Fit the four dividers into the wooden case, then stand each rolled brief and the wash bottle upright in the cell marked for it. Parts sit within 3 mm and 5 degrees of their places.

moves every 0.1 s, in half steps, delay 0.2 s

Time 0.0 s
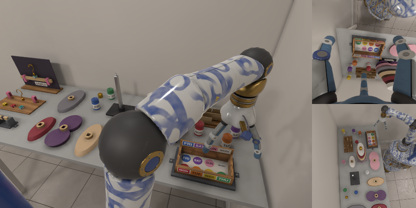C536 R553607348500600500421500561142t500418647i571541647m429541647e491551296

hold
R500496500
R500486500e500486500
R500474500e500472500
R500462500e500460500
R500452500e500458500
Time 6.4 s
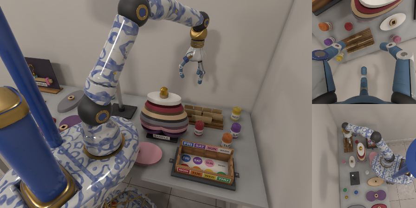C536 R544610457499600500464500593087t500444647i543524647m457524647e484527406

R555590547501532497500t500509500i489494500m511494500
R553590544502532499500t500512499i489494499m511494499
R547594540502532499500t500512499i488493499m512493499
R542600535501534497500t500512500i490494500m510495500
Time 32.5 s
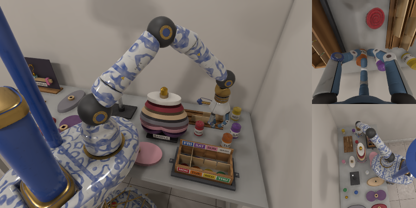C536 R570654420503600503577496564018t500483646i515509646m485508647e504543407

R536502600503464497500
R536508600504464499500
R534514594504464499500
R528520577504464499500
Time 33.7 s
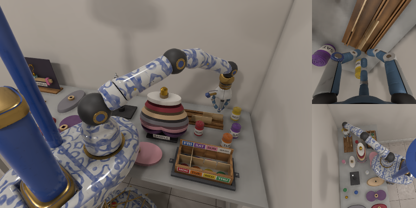C536 R585660458502600509524491597018t500483646i515509646m485508647e515572417

R497510499t500498500i501501500m498501500
R497522499
R499536498
R500544500
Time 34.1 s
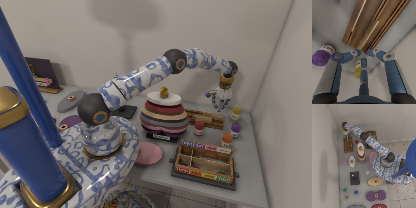C536 R584661458502600508524491597019t500483646i515509646m485509647e515572417

R500538500
R500526500
R499514498
hold
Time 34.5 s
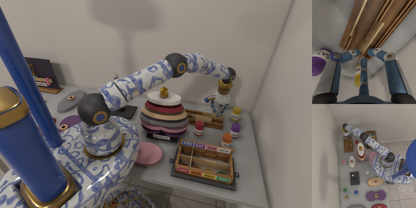C536 R584669458501600508525492597022t500481646i516509646m484509647e516577417

hold
hold
Rt500505500i496497500m505497500
hold
Rt500505500m505497500
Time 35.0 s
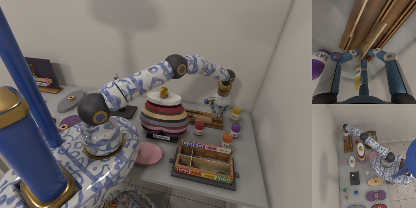C536 R584670458502600508525491597022t500481646i516509646m484509647e516578417

Rt500505500i496498500m505497500
Rt500505500i496498500m505497500
Rt500505500i496498500m505497500
Rt500500499i495497500m501499499
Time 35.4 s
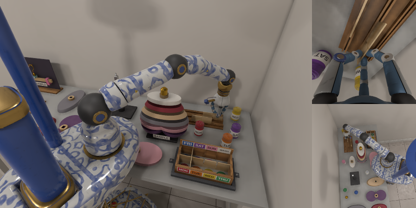C536 R584670458502600508525491597009t500488647i511506647m489506647e516578417

Rt500499500i495497500
Ri495496499
Rt500507497i494496495m508495496
Rt500516492i484490488m519489489
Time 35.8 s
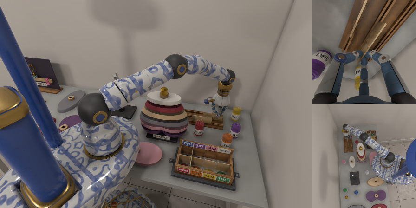C536 R584670458502600508525491597005t500488647i507505648m491505647e516578417

Rt500523486i476486479m527485479
R500490500t500523485i474485477m527484477
R500476500
R499454498500508500500t500522486i475485478
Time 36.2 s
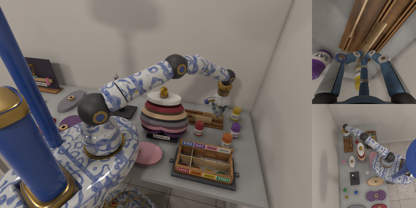C536 R584670458501600508525491597000t500490646i505504646m495504645e516578417

R498430494498520501500m526484478
R495416487498530501500
R493418475498534501500
R489430461498536501500e473436496
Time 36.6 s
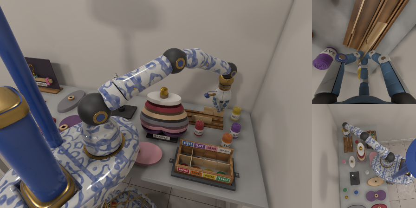C536 R584659457502600508533492594000t500491646i505504645m495504645e515572417

R487444449498538501500
R483458438499538503500
R479470424499536503500
R477482412497536503500
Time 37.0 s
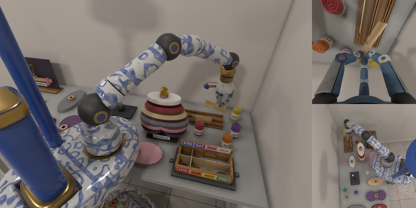C536 R582646449504600506557493582000t500491646i505504645m495504645e509558416

R473492403497536503500
R471498398497534503500
R470498396499532503500
R470498394499530503500
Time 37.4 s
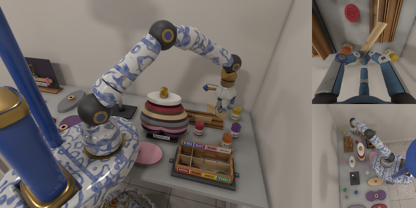C536 R577642430504600504577494564000t500491646i505504645m495504645e504546410

R468500395499530503500
R466500395499530503500
R463500399497532503500
R461498404497534503500
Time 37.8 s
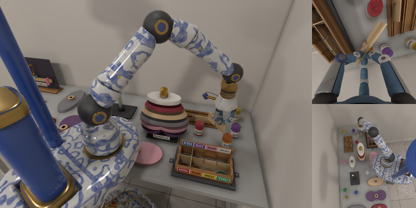C536 R571642408503600504589495545000t500491646i505504645m495504645e500537402

R459498411499536503500
R460500423499536503500
R460500436499536503500
R454504443499538503500e484486493
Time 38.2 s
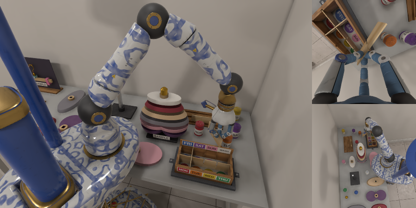C536 R563642388503600502598497522000t500491646i505504645m495504645e497531395

R446512444500538504500
R448526449500536504500
R459544460501534502500
R474550476501528502500
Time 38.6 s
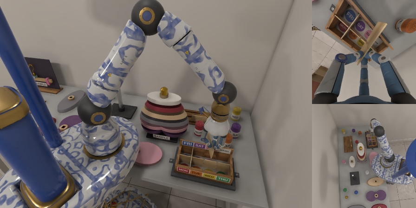C536 R553644375501600502600499495000t500491646i505504645m495504645e494528392

R487544488499520503500
R496528495498512501500
R500512500500506500500
R500502500
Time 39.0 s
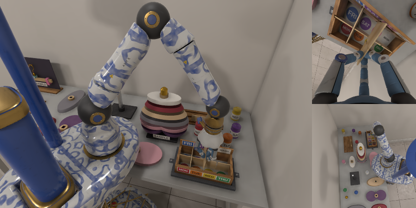C536 R548654371500600501597500477000t500491646i505504645m495504645e497530391

hold
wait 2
R499500503499500498500
hold
R501502502499500498500
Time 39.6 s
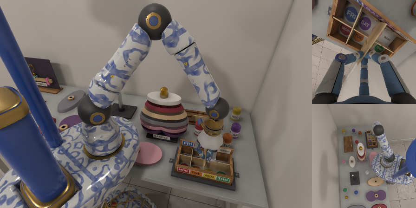C536 R549654371500600502597500475000t500491646i505504645m495504645e498531391

R501502504499500498500
R501502504499500498500
R501500504499500498500
R501500502499500498500
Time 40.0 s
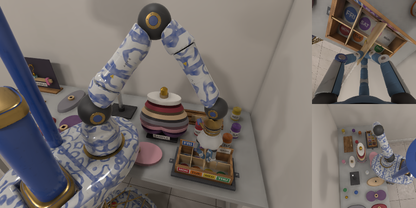C536 R549655371502600501597499475000t500491646i505504645m495504645e498531391

R501500502499500496500
R500502504
R500506504499500498500
R501510502499502498500
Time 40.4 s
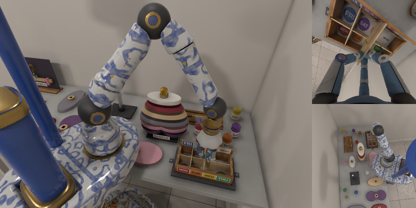C536 R549655372504600500597497475000t500491646i505504645m495504645e497531391

R500514500
R500520500
R500530500
R500538500
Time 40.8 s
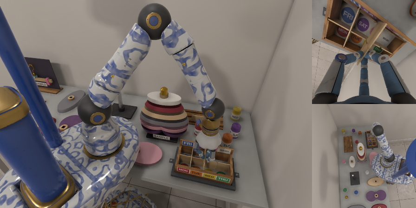C536 R549657372505600500596495474000t500491646i505504645m495504645e498531392

R500546500
R498546501
R498536501
R498524501
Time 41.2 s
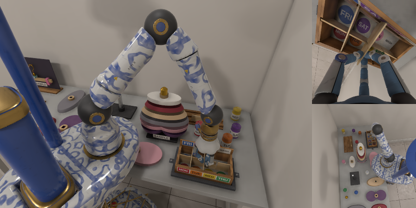C536 R549665372505600500596495474000t500491646i505504645m495504645e503536391

hold
hold
R498500501
hold
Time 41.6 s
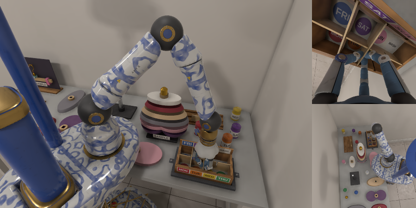C536 R549671372505600500596495474000t500491646i505504645m495504645e507539390

Rt500517491i480488485m520488485
Rt500506497i493496496m507495496
Rt500499500i501500500m499500500
Rt500499500i501500500m499500500
Rt500498499i501500499m499500499
Rt500498499i502500499m499500499
Rt500495500i506502500m494502500
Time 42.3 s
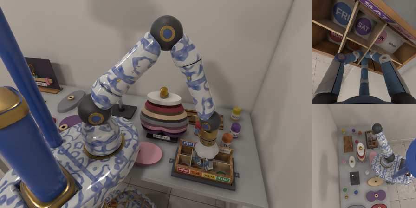C536 R549670372505600500596495474003t500489646i507505646m493506646e507539390

Ri508503500m492503500
Ri509503501m491503501
Ri510503502m490502502
R500500500i510502503m490502503
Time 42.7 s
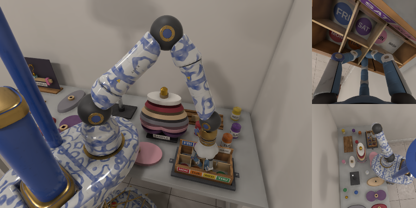C536 R549670372505600500596495474010t500484646i509507644m491507645e506538390

R500486500i511502503m489502503
R502468499500496500500i511502504
R504454505500484500500i508502503m492501503
R506450510501472502500i499500501m501500501
R512454521499464503500i495499499m505499499
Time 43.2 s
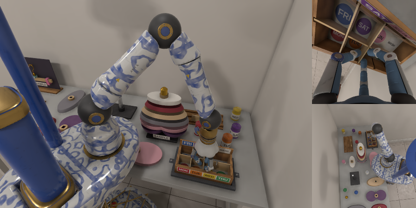C536 R549667372505600500597495475022t500484646i518509647m482509647e504536390

R519458533499462503500i494498499m506499499
R528468549500462500500i496499499
R532476561500460500500
R538486571501462502500
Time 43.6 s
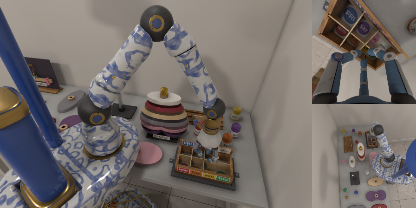C536 R551657377504600501600496498020t500484646i516509647m484509647e499532391

R542492580499462503500
R540498581500462500500
R535500579500460500500e511524534
R530500578500462500500
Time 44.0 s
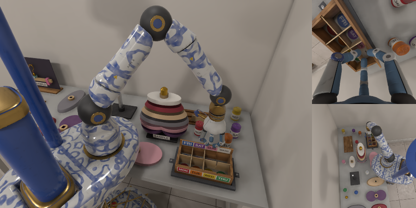C536 R558654391502600501596497526018t500484646i515509647m485509647e499534396

R525500581500462500500
R521500582500462500500
R516500582500462500500
R513500583500462500500
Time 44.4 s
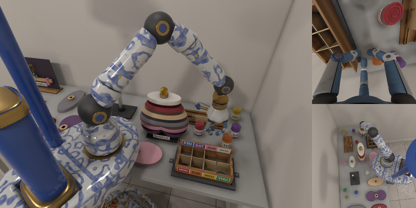C536 R564654408502600501585498552018t500484646i515509647m485509647e501539403

R508500587500460500500
R506500592500462500500
R501504598500462500500
R500508594500462500500
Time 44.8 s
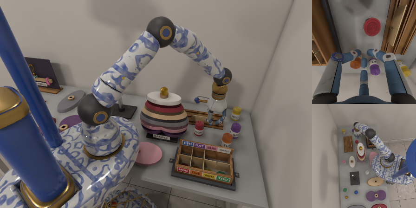C536 R567654426501600501567499574018t500484646i515509647m485509647e502543409

R500514584500462500500
R499520565500462500500
R499524543500464500500
R500520523500474500500
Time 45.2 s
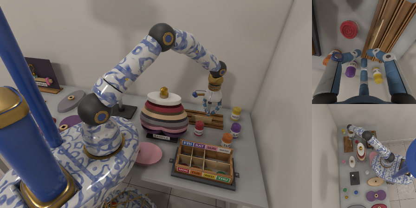C536 R567655445500600500544500590018t500484646i515509647m486509647e504550416

R501514508500482500500
hold
R500502500
hold
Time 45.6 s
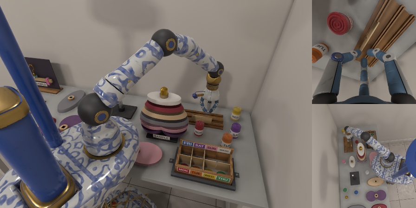C536 R567660451499600500525500597018t500484646i515509647m486509647e505555418

hold
R500510500t500498501i501501500m498501500
R500522500
R500536500
R500544500t500499500
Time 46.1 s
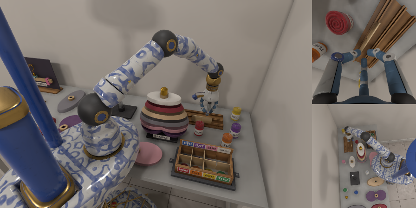C536 R567662451500600500524500597019t500483647i515509647m485509647e506556418

R500540500499500498500
R500526500
R500512500
hold
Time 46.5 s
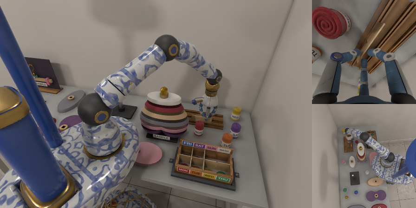C536 R567670451500600500524500597021t500482647i516509647m484510647e508560420

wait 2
Rt500505500i495497500m505497500
hold
Rt500506500i495497500m505497500
Rt500506500i495497500m505497500
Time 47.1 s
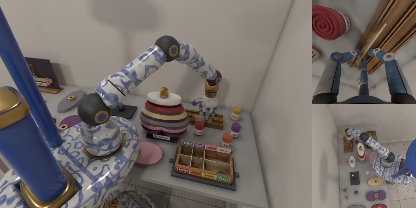C536 R567671451500600500524500597020t500482647i515509647m484509647e508561420

Rt500505500i495497500m505497500
Rt500506500i495497500m505497500
Rt500500499i494496499m501499499
Rt500510494i489492492m511493492
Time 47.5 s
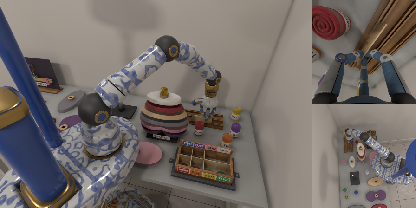C536 R567670451500600500524500597006t500489647i509506648m490506647e508561420

Rt500518489i480486484m521487484
Rt500525484i475483476m527484477
R500492500i476484478
R500478500t500523485i475484477
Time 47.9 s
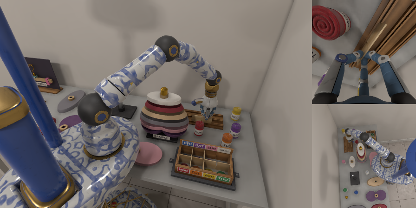C536 R567671451500600500524500597000t500490646i505504646m494504646e508561420

R501452497500508500500
R500424496500520500500t500522486
R500412489500530500500
R500414478501534502500
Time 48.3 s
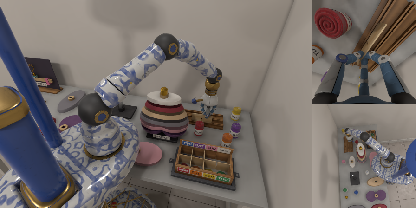C536 R567666451500600500526500596000t500491646i505504646m494504645e507558419

R502424467501536502500
R505436457501536502500i475484478
R505448447500538500500
R506460438500538500500
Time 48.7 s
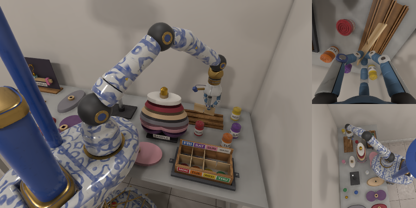C536 R567648447500600500548500588000t500491646i505504646m494504645e502548416

R505474425499536503500
R507486414499536503500e495480476
R508494405500536500500
R508498398500534500500
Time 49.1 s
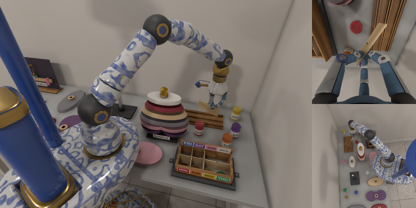C536 R568639434500600500570500572000t500491646i505504646m494504645e499541410

R506500393500532500500
R505500391500530500500
R501500392498530501500
R499498393498532501500
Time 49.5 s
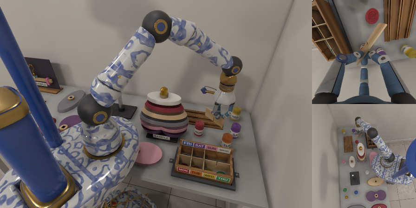C536 R570639413500600501585500552000t500491646i505504646m494504645e500537403

R493498400500536500500
R488500408500536500500
R482500421500536500500
R478500431500536500500
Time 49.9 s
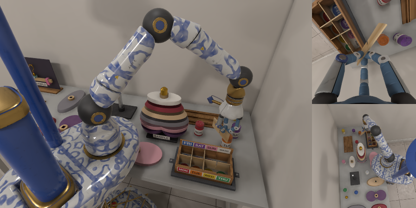C536 R570639391500600501595500530000t500491646i505504646m494504645e501535395

R472508438501538502500
R469522441499538503500
R473540453498536501500
R478560466500534500500
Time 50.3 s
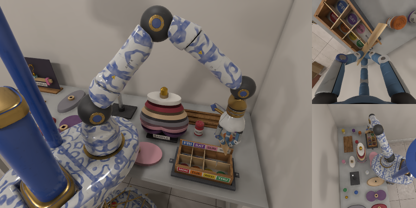C536 R566639376500600502600500504000t500491646i505504646m494504645e500532390

R486564480500528500500
R494552490500520500500
R497532497500512500500
hold
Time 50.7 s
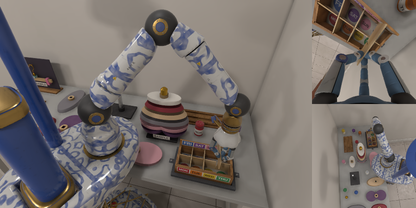C536 R562650368500600502598500480000t500491646i505504646m494504645e504535389

hold
hold
hold
R501500502
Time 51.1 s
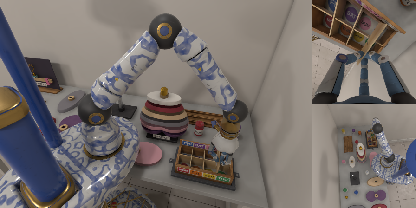C536 R561655367500600502597500475000t500491646i505504646m494504645e506537389

R501502504
R504502505
R504502505
R502502506500498500500
R502504506
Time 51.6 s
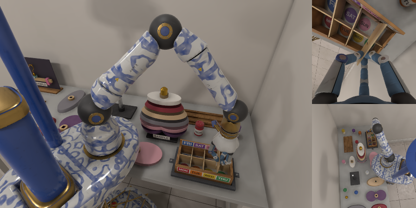C536 R562655368500600502597500475000t500491646i505504646m494504645e506538389

R501508504
R501512502
R500516500
R500522500
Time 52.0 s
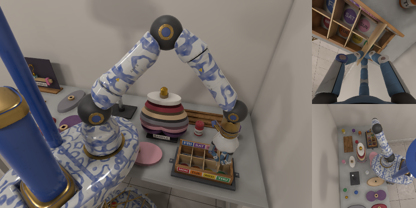C536 R562656369500600502597500476000t500491646i505504646m494504645e506538390

R500530500
R500538500e519522505
R500544500
R500544500
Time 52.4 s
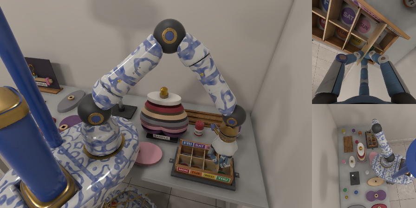C536 R562662369500600502597501476000t500491646i505504646m494504645e509541389

R500534500
R498522501
R500510500
hold
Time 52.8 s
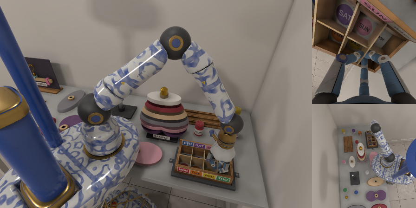C536 R562670369500600502597501476000t500491646i505504646m494504645e513546390

hold
Rt500512494i486491490m514492491
Rt500501500i499500500m501500500
Rt500499500i501500500m499500500
Rt500499500i501501500m499500500
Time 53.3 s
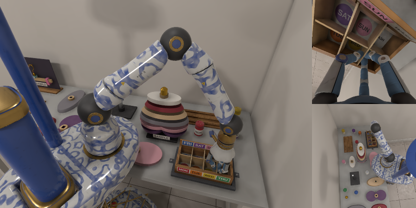C536 R562670369500600502597500476000t500491646i505504646m494504645e513546389

Rt500498499i502501499m499500499
Rt500498499i503501499m498501499
Rt500494499i509504500m493503500
Rt500495500i511504501m491504501
Rt500497501i512505502m489504503
